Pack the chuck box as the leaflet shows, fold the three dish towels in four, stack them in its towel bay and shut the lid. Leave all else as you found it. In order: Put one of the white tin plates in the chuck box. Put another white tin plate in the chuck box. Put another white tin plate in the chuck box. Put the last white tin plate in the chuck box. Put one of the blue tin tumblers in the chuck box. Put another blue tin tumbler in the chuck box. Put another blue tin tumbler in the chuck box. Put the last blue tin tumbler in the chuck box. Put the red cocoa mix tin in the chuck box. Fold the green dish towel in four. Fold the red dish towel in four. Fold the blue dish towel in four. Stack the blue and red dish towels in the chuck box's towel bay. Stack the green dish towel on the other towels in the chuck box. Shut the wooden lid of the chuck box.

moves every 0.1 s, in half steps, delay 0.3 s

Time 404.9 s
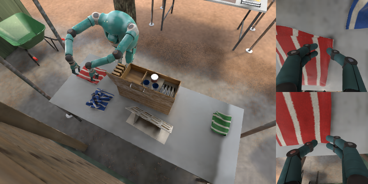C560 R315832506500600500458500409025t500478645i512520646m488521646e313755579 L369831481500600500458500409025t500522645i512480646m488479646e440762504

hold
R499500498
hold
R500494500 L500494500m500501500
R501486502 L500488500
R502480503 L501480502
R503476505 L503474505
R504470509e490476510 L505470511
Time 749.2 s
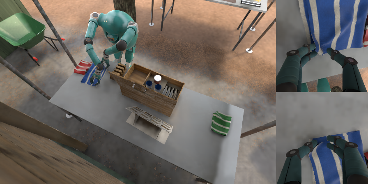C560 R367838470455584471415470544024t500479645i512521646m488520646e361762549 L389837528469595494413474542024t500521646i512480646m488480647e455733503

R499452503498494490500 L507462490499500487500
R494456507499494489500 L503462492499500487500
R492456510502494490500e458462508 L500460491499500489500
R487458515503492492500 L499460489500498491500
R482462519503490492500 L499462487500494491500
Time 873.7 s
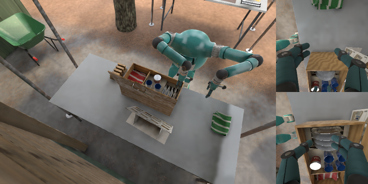C560 R584769418498600496454495411049t500466645i512533646m488533647e535705477 L639762393498600495454495411066t500543646i512459646m488459647e708707426

B500532501
B500531500
B500529500
B500527500
B500526501
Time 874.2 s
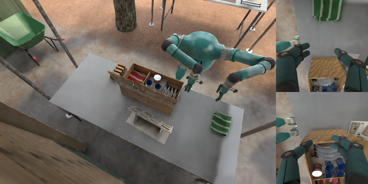C560 R601769410498600496454495411049t500466645i512533646m488533647e553705469 L656762386498600495454495411066t500543646i512459646m488459647e725707419

B500524501
B500522500
B500520500
B500518500
B500516500
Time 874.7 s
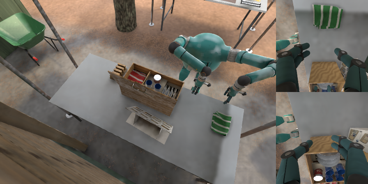C560 R615769404498600496455495411049t500466645i512533646m488533647e566705463 L670762380498600495454495411066t500543646i512459646m488459647e739707413

B500514500
B499512500
B499510500
B500508500
B500505500
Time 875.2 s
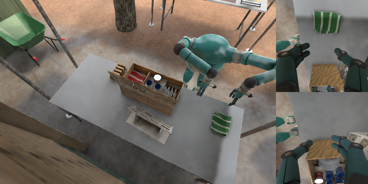C560 R623769400498600496454495411049t500466645i512533646m488533647e575705459 L678762376498600495454495411066t500543646i512459646m488459647e747707409

hold
hold
hold
hold
hold
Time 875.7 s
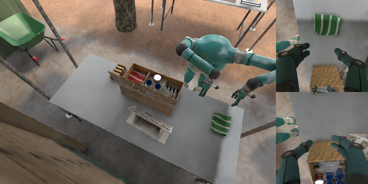C560 R627769399498600496454495411049t500466645i512533646m488533647e578705457 L682762374498600495454495411066t500543646i512459646m488459647e751707408

L502532479t500497500i500503500m500503500
L504562459502500499500t500496500
L506576449504500498500t500497500
L506574449504500498500t500494500i500505500m500504500
L505574452t500499500i500501500m500501500
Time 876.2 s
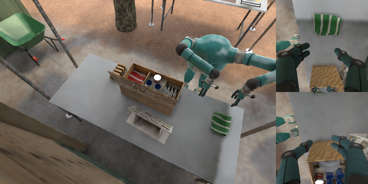C560 R627769399498600496454495411049t500466645i512533646m488533647e578705458 L682764373498600495454494411066t500542646i512459646m488459647e750708407

L505574452502500499500
L505574452t500502500e475528478
L505574452502500499500i500499500e473528479
L505574452i500499500e475536478
L504574454e470536478
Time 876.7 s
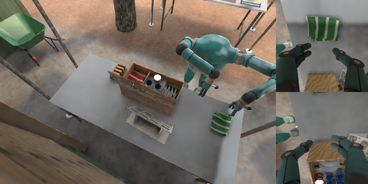C560 R627769399498600496454495411049t500466645i512533646m488533647e578705458 L683785359500600498454498411057t500538646i512463646m488463647e745716400

L501578458502500499500
L496576458
L495578459
L494580461
L494578461
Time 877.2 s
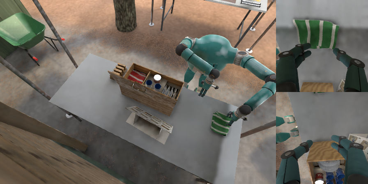C560 R627769399498600496454495411049t500466645i512533646m488533647e578706457 L684805347500600501454501411059t500539646i512462646m488463647e737726394

L495574465
L496546477
hold
hold
hold
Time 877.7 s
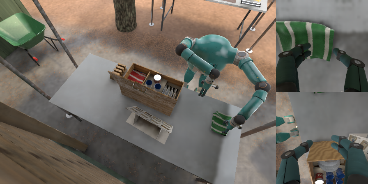C560 R627769399498600496454495411049t500466645i512533646m488533647e578705457 L682826336500600501454501411059t500539646i512462646m488463647e726741390

L497520499498498501500
L492540497498496501500
L490548498
L490542498500498500500
L496530500
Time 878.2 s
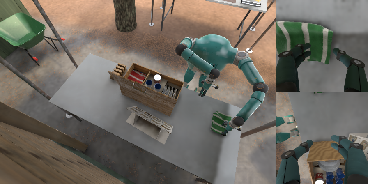C560 R627769399498600496454495411049t500466645i512533646m488533647e578705457 L682829335500600500455500411059t500539646i512462646m488463647e725744389

L498522501
L500516500
L500514500
hold
hold
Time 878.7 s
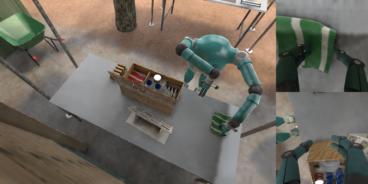C560 R627769399498600496454495411049t500466645i512533646m488533647e578705457 L680839334500600500456500410059t500539646i512462646m488463647e721750389

Lm500499500
hold
hold
L500506500
L500504500i500499501
Lm500499501
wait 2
Lt500495500i500505500m500505500
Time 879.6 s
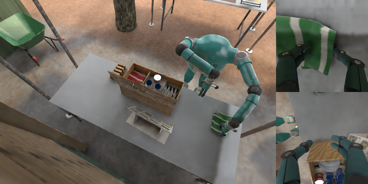C560 R627769399498600496454495411049t500466645i512533646m488533647e578705457 L680840334500600500456500410059t500539646i512462646m488462646e720751389

hold
Lt500495500i500505500m500505500
Lt500495500i500505500m500505500
Lt500495500i500505500m500505500
Lt500495500i500505500m500505500
Lt500494500i500505500m500505500
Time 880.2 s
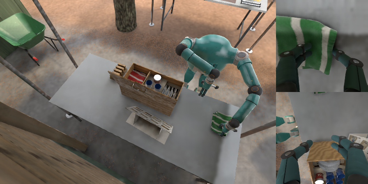C560 R627769399498600496454495411049t500466645i512533646m488533647e578705457 L680840334500600500456500410052t500534646i512465646m488465646e720751389

Lt500494500i500505500m500505500
Lt500494500m500505500
Lt500494500i500505500m500505500
Lt500494500m500505500
Lt500494499i500504500m500505500
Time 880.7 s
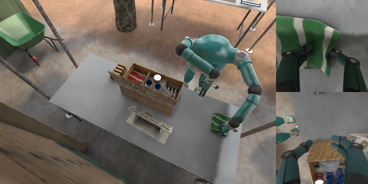C560 R627769399498600496454495411049t500466645i512533646m488533647e578705457 L680840334500600500456500410039t500526646i512470646m488470646e720751389

Lt500494499i500504500
Lt500494499i500504500m500505500
Lt500495500i500504500
Li500504500m500504500
Lt500496500i500504500m500504500
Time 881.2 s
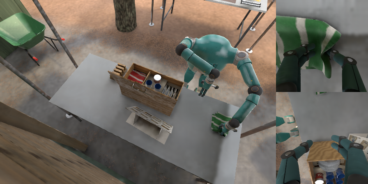C560 R627769399498600496454495411049t500466645i512533646m488533647e578705457 L680840334500600500456500410026t500518645i512474646m488475646e720751389

Lt500496500i500504500m500504500
Lt500495500i500504500m500504500
Lt500495500i500504500m500505500
Lt500495500i500504500
Li500504500m500505500
Lt500499499i500505500m500505500
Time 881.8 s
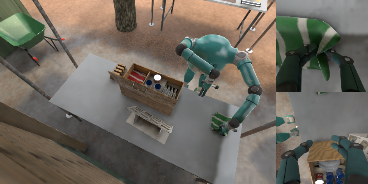C560 R627769399498600496454495411049t500466645i512533646m488533647e578705457 L680840334500600500456500410017t500513646i512478646m488479646e721751389

Lm500505500
L501506502i500505500m500506500
Li500505500m500506499
Li500505500m500502499
Li500505500
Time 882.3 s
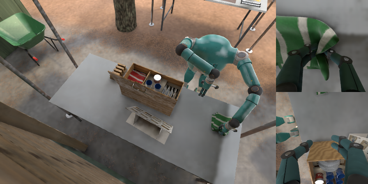C560 R627769399498600496454495411049t500466645i512533646m488533647e578705457 L680839334500600500456500410012t500512646i512483647m488483647e721751389

Li500505500
Li500506500
Li500501499
Lt500493497i500506498m500504499
Lt500487494i500510496m500509497
Lt500483492i500513495m500512496
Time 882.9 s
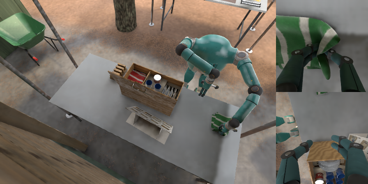C560 R627769399498600496454495411049t500466645i512533646m488533647e578705457 L680839334500600499456500410009t500513646i512488647m488485646e721751389

hold
hold
Li500512495
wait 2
L501496502
L502486504
L502480504t500487494m500509496
L502476504
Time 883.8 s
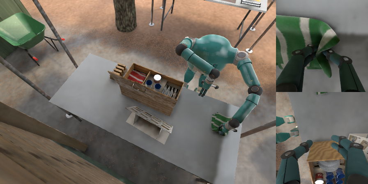C560 R627769399498600496454495411049t500466645i512533646m488533647e578705457 L680839334500600499456499410002t500508644i512490646m488488646e721751389

L502472505
L504472509
L504472509
L504474509
L502484505
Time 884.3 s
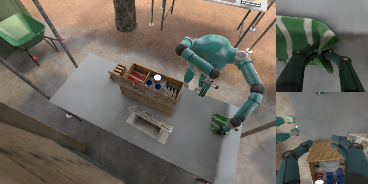C560 R627769399498600496454495411049t500466645i512533646m488533647e578705457 L680834335500600499456499410000t500507644i512491646m488489645e723747389

hold
L500500500
hold
R498500501 L501498502
R483500510 L503482512e511478504
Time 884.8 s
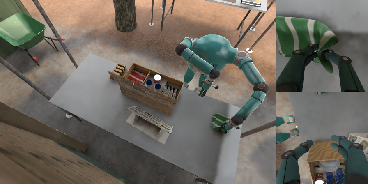C560 R627769399498600496454495411049t500466645i512533646m488533647e578705457 L681829337500600500456500410000t500507644i512491646m488489645e726743390

R459500521 L508460523e526458510
R446498526 L509446531
R444498527 L511446534
R446500526 L511446534
R446498526 L510444533500502500500
R444498527 L510444533
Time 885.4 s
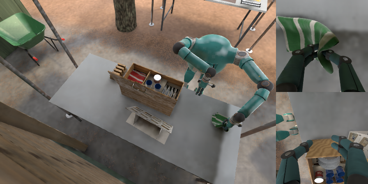C560 R619769403498600495454495411049t500466645i512533646m488533647e571705462 L683822341500600499456499410000t500507644i512491646m488489645e731736391

R444498527e463500539 L511446534
R444498527e466496542 L506448537
R446498526 L500450539
R446500526 L493454543
R444500527 L486458546501502502500
